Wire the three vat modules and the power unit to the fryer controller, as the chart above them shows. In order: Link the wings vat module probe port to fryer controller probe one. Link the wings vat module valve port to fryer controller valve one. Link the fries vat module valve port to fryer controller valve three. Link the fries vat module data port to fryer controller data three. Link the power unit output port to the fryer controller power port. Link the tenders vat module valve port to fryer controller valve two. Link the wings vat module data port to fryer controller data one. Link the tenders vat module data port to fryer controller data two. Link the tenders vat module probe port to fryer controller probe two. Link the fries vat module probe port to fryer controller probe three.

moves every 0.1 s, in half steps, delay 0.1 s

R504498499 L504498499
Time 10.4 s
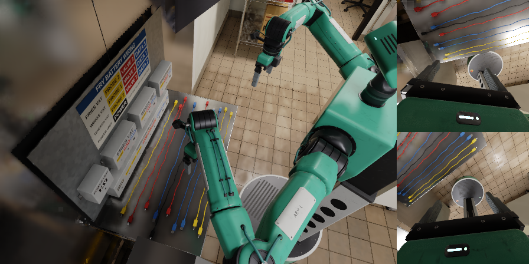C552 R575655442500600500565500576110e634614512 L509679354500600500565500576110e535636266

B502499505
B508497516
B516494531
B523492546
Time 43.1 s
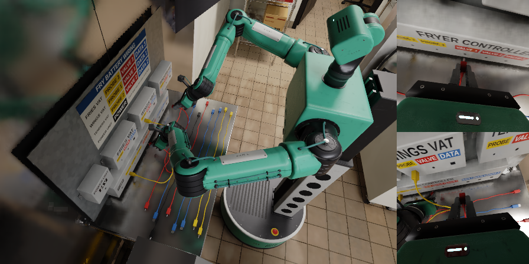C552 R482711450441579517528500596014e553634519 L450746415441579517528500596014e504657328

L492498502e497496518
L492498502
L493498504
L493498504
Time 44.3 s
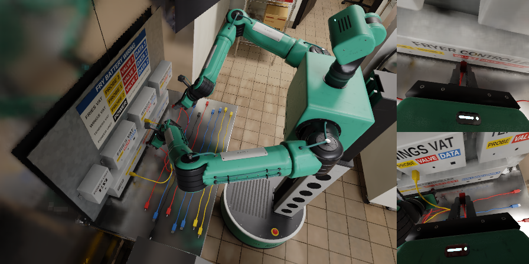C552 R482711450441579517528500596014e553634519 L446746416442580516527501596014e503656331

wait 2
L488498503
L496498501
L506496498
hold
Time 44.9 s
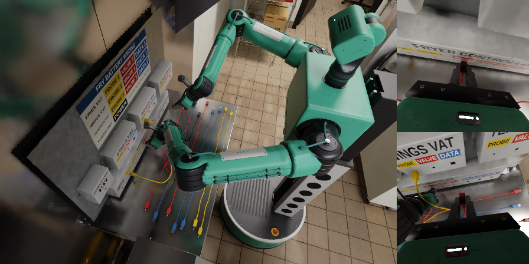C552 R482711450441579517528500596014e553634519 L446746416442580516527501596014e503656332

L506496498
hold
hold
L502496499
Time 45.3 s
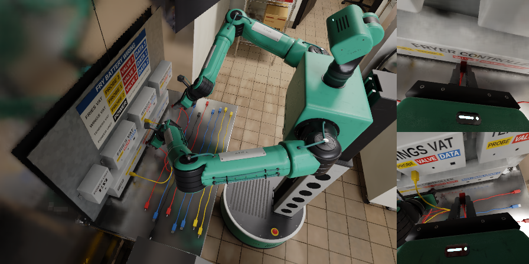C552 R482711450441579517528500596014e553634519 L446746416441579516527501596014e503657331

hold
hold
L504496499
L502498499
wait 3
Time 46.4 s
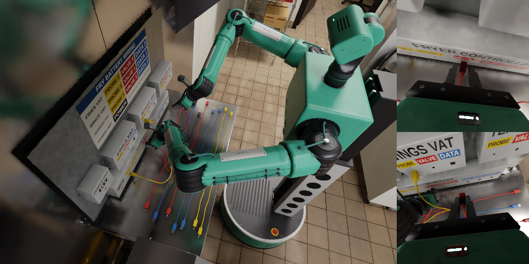C552 R482711450441579517528500596014e553634519 L446746416441579516527501596028e503657331

L515488496
L529478492
L544466487
L560454483e503468468
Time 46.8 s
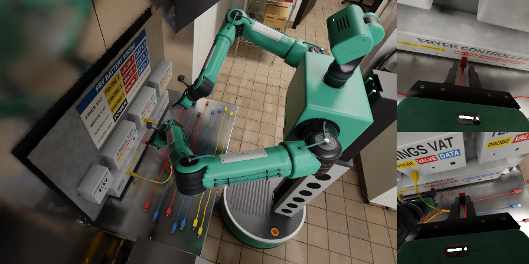C552 R482711450441579517528500596014e553634519 L452742414441579516527501596028e504654327

L573444479
R500498494 L578440475
R494498485 L575440472498498501500
R483498470e490504488 L560446464500490500500e508470469
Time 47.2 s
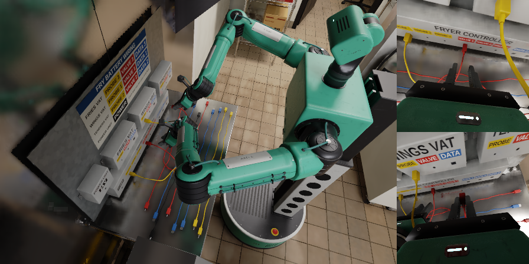C552 R481711449441579517528500596014e552634517 L468729409441579516527501596028e506647317

R472498452e473506456 L542452457500482500500
R462498446 L521456450500474500500
R457498450 L506460442500468500500
R451500468 L499464440498464499500
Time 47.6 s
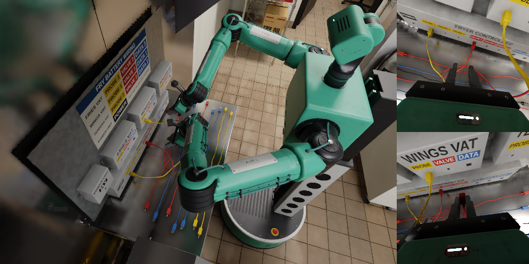C552 R473711438441579518529500596014e546636506 L474720398439579505508500600028e508642310

R446498493 L499464440498464499500
R450496508 L497470440500464500500e510486476
R460496512 L495480439501464502500e509490481
R474496510 L492490436498464501500
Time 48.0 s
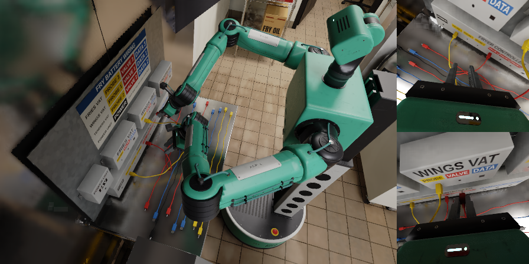C552 R462711438441579518529500596014e544638501 L473714384440579488481500598028e510639305

R487498506 L488502437498464501500
R497498503 L486508435500464500500
R501498502 L486512435500464500500e508508479
L488514435500464500500e508506483
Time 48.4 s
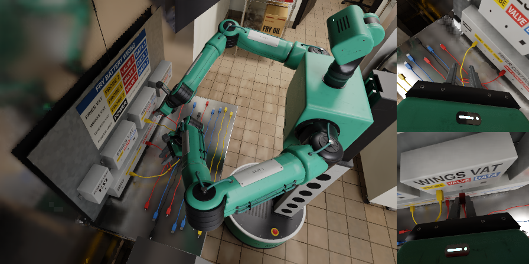C552 R459711439441579517528500596014e544638501 L469716370446579472455500589028e513641299

L486514437498464501500e505508488
L485518442498464501500
L483526449501464502500
L483536457501466502500
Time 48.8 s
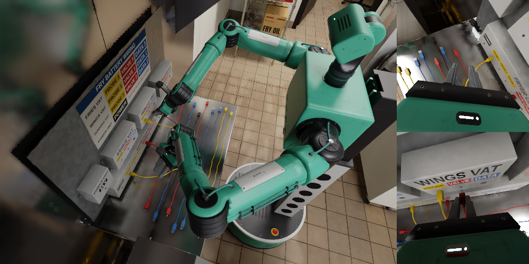C552 R459711439441579517528500596014e544638501 L466721357455579458432500573028e514644297

L481542464498466501500
L480548468498464501500
L479550471500464500500e488526524
L479548471500466500500
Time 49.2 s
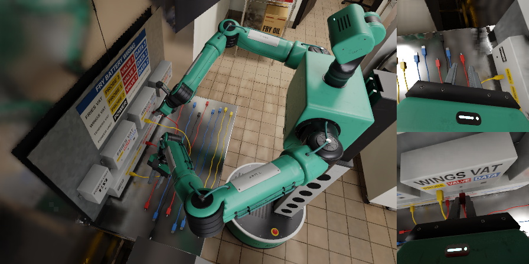C552 R459711439441579517528500596014e544638501 L461732349468579447415500552028e512650300

L479548471500466500500
L482548472500466500500
L484546473501468502500
L486534479501474502500
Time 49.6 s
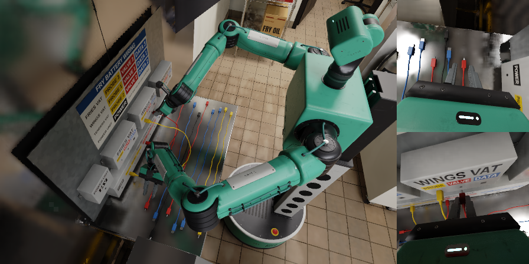C552 R459711439441579517528500596014e544638501 L456743342483579441404500528028e511658305

L492522486500482500500
L498512492500490500500
hold
hold
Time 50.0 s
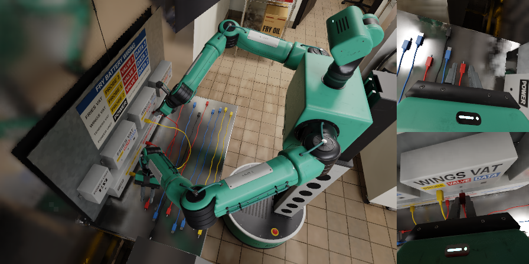C552 R459711439441579517528500596014e544638501 L455746340488579440402500519028e510661307

hold
hold
R499498502500498500500
R495498504
R493498504
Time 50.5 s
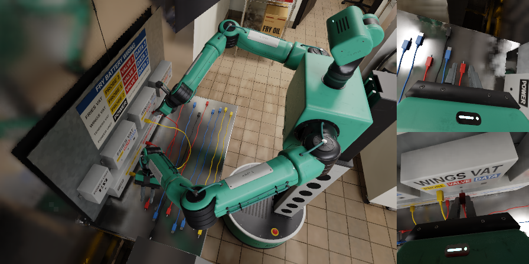C552 R458711439441579517528500596014e544638501 L455746340488579440402500519028e510660307

R493498504500500500500
R493498504
R493498504
R491498505
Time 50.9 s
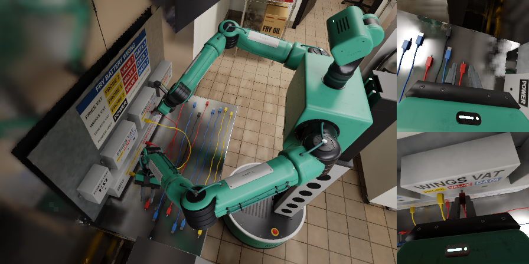C552 R457711439441579517527500596014e543639500 L455746340488579440402500520028e510660307

R489498505
R487498506
R484498509
R482498509
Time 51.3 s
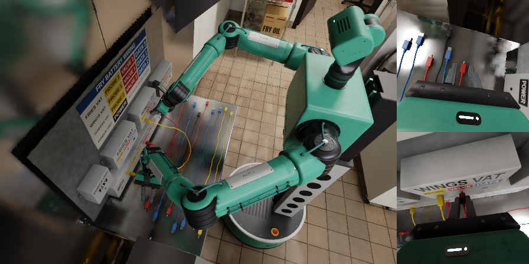C552 R456711439442580517527500596014e543639500 L455746340488579440402500520028e510661307

R480498510
hold
hold
R497498503
R506496500
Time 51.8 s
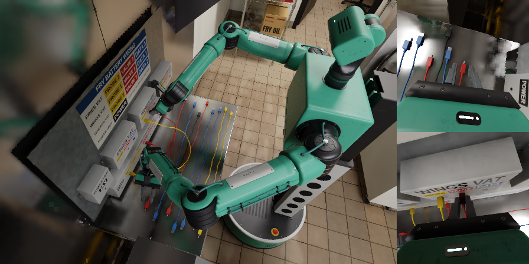C552 R455711440442580517527500596014e543639500 L455746340488579440402500520028e510661307

hold
R506496500
R506496500
hold
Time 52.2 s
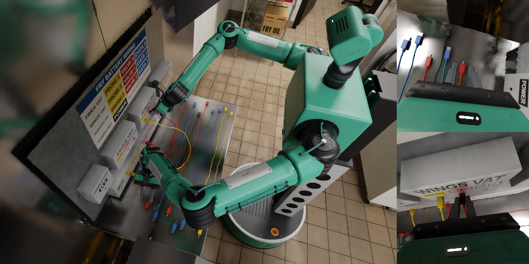C552 R455711440441579517528500596014e543639500 L454746340488579440402500520028e510660306

R504496501
hold
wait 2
R504496501500500500514
hold
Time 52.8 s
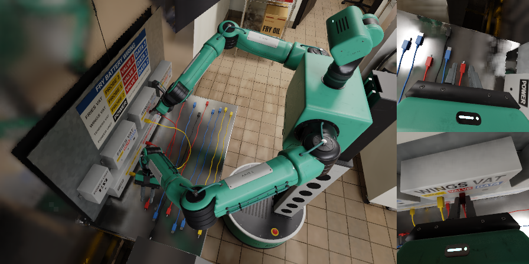C552 R455711440441579517527500596022e543639500 L455746340488579440402500520028e510660306

hold
hold
hold
R508496500
R518490497
